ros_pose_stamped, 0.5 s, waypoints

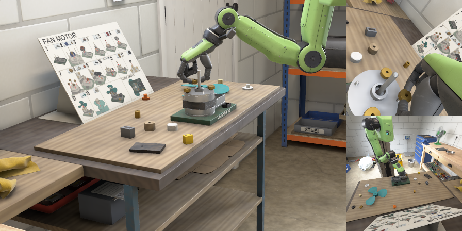R 477 -142 111, 0 0 -100, 100 5 0, 8, tips 18 30 107, 18 62 108, 7 45 63, -10 43 56. Base. Camera 607 1444 491, -4 -96 -29, -100 5 -4
pose: {position: {x: 0.4768, y: -0.1416, z: 0.1113}, orientation: {x: 0.691, y: 0.723, z: 0.002, w: 0.000}}
gripper: {position: 0.0078}
thumb: {thumb_x: 0.0175, thumb_y: 0.0304, thumb_z: 0.1067}
index: {index_x: 0.0180, index_y: 0.0618, index_z: 0.1084}
middle: {middle_x: 0.0065, middle_y: 0.0445, middle_z: 0.0629}
ring: {ring_x: -0.0102, ring_y: 0.0427, ring_z: 0.0558}
base: {forward: 0.0000, left: 0.0000, turn_left: 0.000}

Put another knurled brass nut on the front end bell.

pose: {position: {x: 0.4768, y: -0.1414, z: 0.1066}, orientation: {x: 0.691, y: 0.723, z: 0.002, w: 0.001}}
gripper: {position: 0.0000}
thumb: {thumb_x: 0.0175, thumb_y: 0.0330, thumb_z: 0.1040}
index: {index_x: 0.0194, index_y: 0.0540, index_z: 0.1045}
ring: {ring_x: -0.0101, ring_y: 0.0427, ring_z: 0.0557}
base: {forward: 0.0001, left: 0.0000, turn_left: -0.001}
